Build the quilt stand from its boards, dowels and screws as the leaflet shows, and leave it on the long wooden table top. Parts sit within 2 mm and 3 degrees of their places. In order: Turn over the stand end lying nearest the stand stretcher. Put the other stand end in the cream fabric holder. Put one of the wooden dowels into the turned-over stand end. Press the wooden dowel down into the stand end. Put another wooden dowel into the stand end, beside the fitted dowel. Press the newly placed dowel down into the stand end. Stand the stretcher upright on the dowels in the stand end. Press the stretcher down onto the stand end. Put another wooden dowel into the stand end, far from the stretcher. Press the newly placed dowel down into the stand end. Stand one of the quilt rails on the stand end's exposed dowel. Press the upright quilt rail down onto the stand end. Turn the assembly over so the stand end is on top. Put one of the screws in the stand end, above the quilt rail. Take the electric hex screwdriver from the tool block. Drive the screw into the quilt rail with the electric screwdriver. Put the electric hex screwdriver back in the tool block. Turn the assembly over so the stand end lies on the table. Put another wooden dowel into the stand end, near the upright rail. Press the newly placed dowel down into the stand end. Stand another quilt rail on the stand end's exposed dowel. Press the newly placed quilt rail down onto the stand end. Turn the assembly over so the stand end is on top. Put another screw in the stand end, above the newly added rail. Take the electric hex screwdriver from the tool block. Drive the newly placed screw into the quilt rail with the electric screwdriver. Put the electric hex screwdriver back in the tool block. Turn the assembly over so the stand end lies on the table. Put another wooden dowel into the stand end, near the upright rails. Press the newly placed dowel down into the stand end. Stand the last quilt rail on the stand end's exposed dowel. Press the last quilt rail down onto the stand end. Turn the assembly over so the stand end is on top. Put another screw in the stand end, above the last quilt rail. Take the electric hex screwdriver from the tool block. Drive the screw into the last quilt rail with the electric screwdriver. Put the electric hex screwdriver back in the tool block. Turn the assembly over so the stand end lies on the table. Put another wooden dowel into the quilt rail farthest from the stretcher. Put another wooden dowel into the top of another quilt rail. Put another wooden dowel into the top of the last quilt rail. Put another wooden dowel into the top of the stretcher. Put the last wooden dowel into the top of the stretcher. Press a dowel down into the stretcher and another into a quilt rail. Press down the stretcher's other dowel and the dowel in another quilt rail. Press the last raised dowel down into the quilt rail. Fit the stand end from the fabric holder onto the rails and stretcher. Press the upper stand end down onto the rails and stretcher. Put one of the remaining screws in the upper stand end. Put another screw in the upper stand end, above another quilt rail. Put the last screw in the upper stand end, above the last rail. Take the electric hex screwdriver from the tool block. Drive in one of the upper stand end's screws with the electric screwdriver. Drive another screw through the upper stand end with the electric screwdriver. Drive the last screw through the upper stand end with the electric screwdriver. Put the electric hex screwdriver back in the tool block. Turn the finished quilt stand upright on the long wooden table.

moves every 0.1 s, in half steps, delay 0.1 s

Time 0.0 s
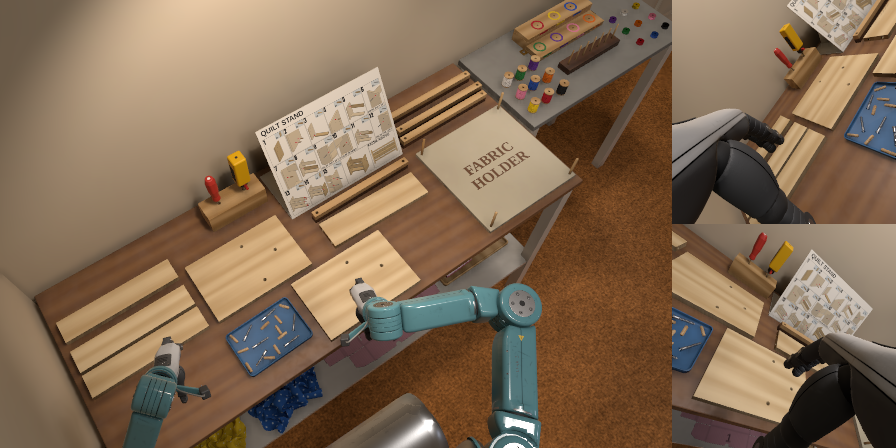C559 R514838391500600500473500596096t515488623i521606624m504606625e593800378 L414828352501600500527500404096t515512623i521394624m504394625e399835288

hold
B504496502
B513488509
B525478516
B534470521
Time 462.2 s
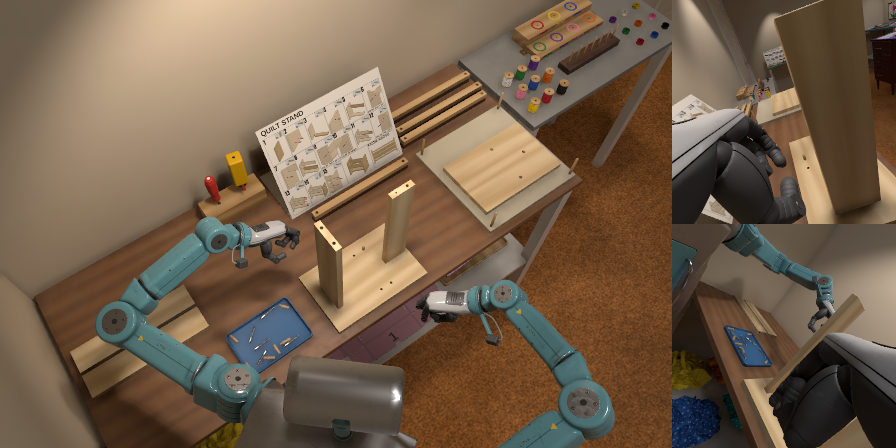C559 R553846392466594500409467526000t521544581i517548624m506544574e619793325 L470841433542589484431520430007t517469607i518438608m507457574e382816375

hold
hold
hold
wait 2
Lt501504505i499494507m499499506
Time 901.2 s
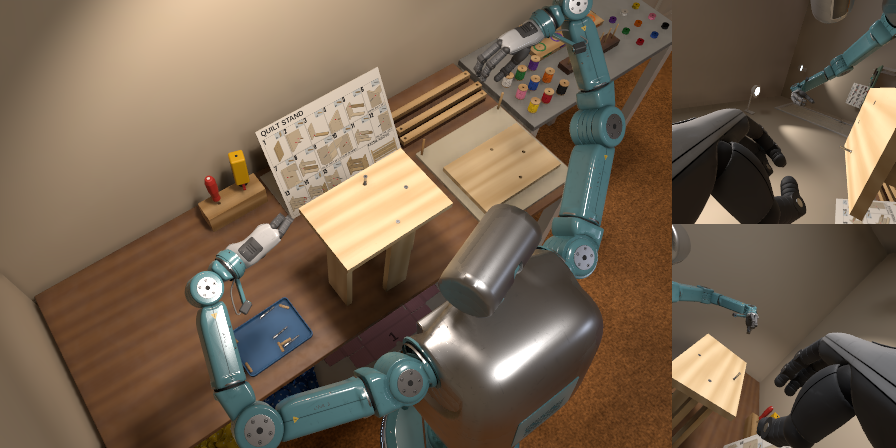C559 R587755501455586478422450462038t515520624i521573626m504573626e649775479 L470780417528558577433569472006t518468607i518437608m507457574e463797317

R500500500 L500500500
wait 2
R500504502 L500504500
R498516504e498516504 L500516502e496522504
R498532504e497538512 L498532504e491546507
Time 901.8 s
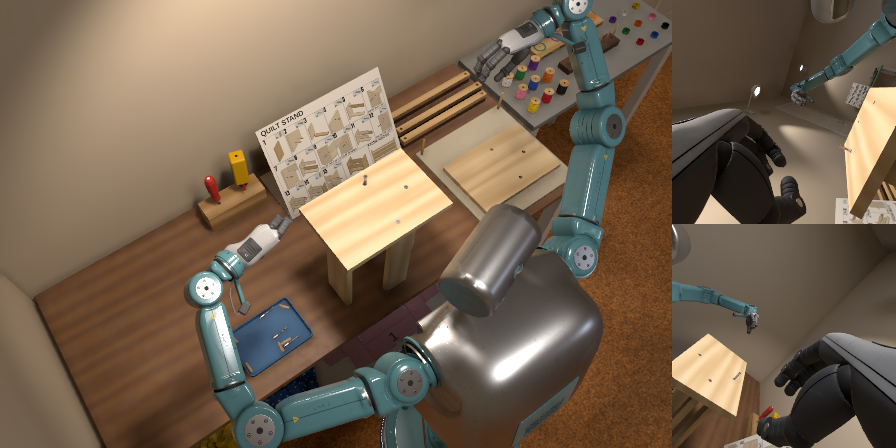C559 R587757501455586478422450462038t515520624i521573626m504573626e649776480 L470781417528558577433569472006t518468607i518437608m507457574e463799317

R496546504498500498500e499558516 L496548506498498500500e491562509
R496552504e503562516 L498552504e492562503
R500550500e505562516 L500550500e494560503
R502542500e503554514 L500542500e494552505
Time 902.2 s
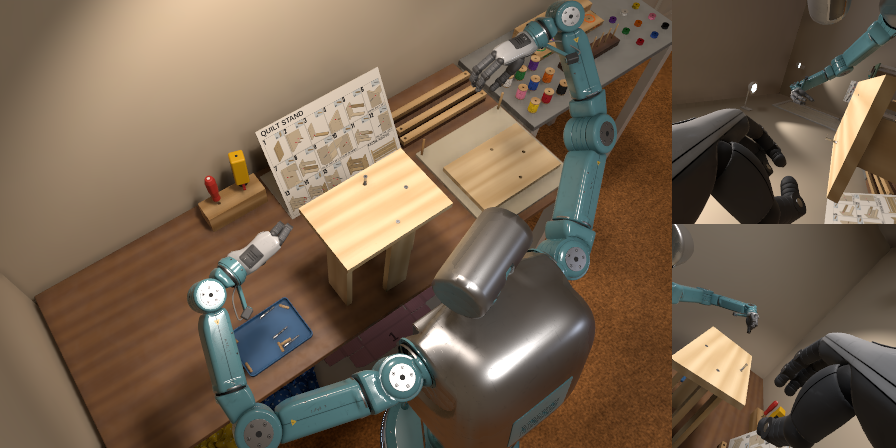C559 R586768502456587478422450463038t515520624i521573626m504573626e649789483 L469793418527558577434569471006t518468607i518437608m507457574e461812318

R500536500e501546512 L500536502e494544505
R500536500e501544512 L500536500e496542504
R500532500e499542510 L500532500e496540504
R500532500e499542512 L500534500e494542503
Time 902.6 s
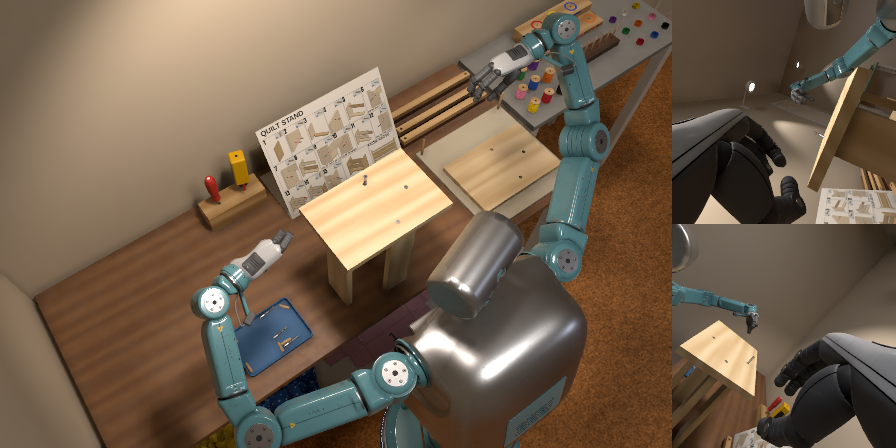C559 R586775502455587478422450463038t515520624i521573626m504573626e649798486 L469799418527558577434569471006t518468607i518437608m507457574e460821319

R500532500e499540510 L500532500e494540501
R500536500e501546512 L500536498e496542502
R502532498e499546512 L502530498e496542504
R502530496e499544512 L502530498e496538502
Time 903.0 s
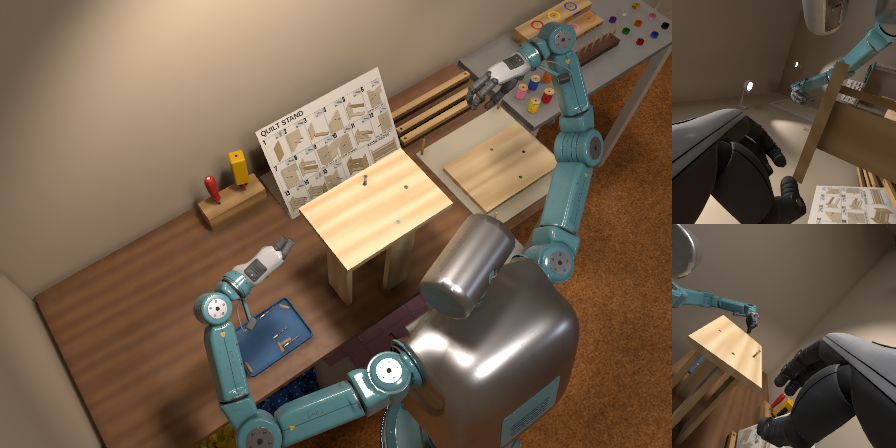C559 R587782502455587478422450463038t515520624i521573626m504573626e649807488 L469807418527558577434569471006t518468607i518437608m507457574e459830319

R502524496e495538512 L502524496e496536504
R502512496e491528509 L502512496e494534505
R502502496502500502500e494514505 L502504498
L502498498502502500500
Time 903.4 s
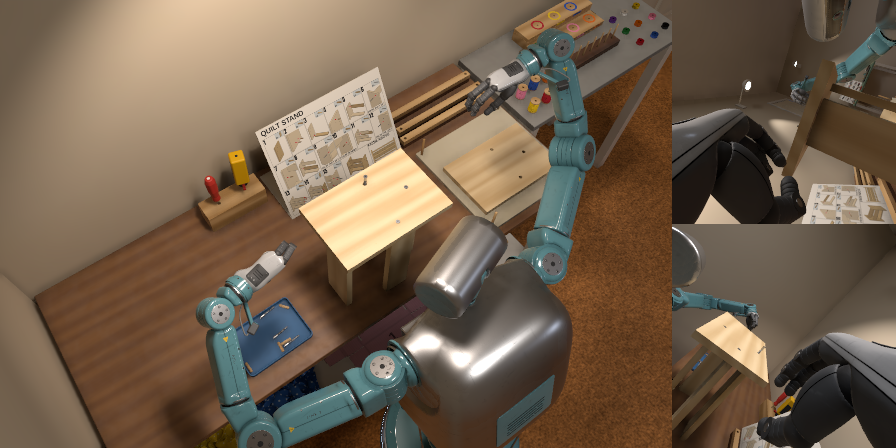C559 R587785501455587478422450462038t515520624i521573626m504573626e648813490 L470809417527558577434569471006t518468607i518437608m507457574e458836320

R502500498500500500500
hold
hold
Li500500501m500500501
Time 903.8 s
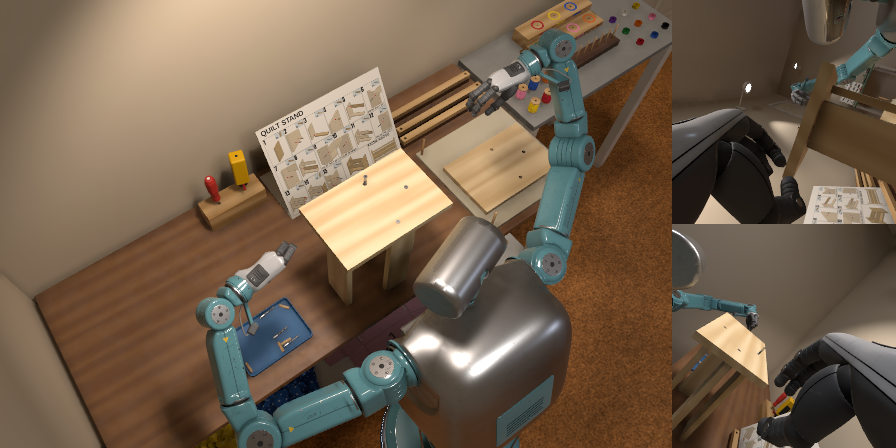C559 R587785501455587478422450462038t515520624i521573626m504573626e648813490 L470809417528558577433569472006t518468607i518437608m507457574e458836320

Lt500505506i499494508m499499506
Lt500518515i499480516m498495525
Lt500531517i501466515m497472545
Lt499534511i503466507m499448543
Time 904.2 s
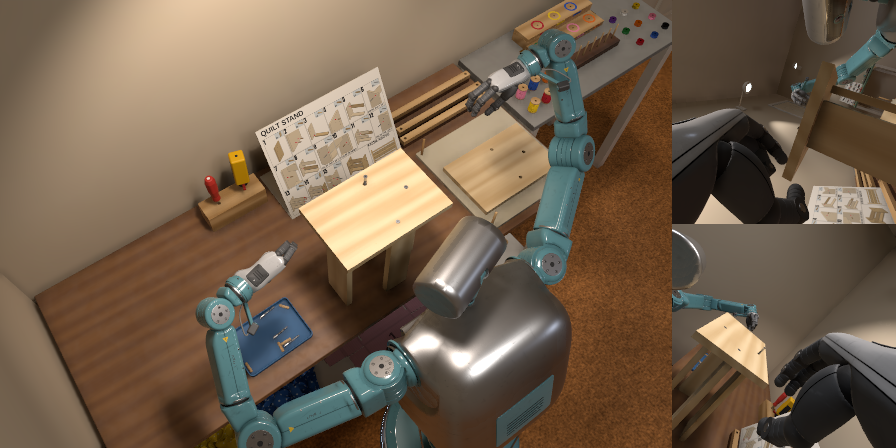C559 R587785501455587478422450462038t515520624i521573626m504573626e648813490 L470809417528558577433569472051t518492624i518408626m506444611e458836320

Lt499526502i502483501m500444526
Lt498514498i502492498m499463506
Lt498507498m500482499
Li501498499
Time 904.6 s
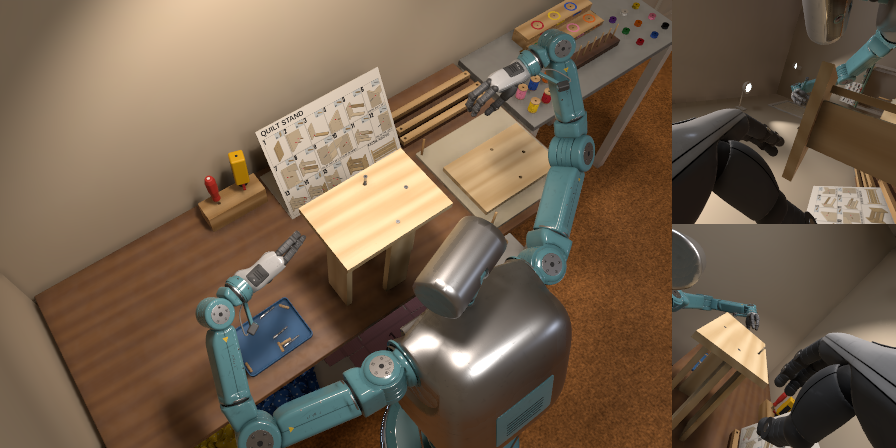C559 R587785501455587478422450462038t515520624i521573626m504573626e648813490 L470809417528558577433569472096t516511623i520398625m504397626e458836320

Lm500497500
hold
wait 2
L485500509501496492500t500493502i500499500m500502500
L466498517500490480500t500487502i500504500m500507500
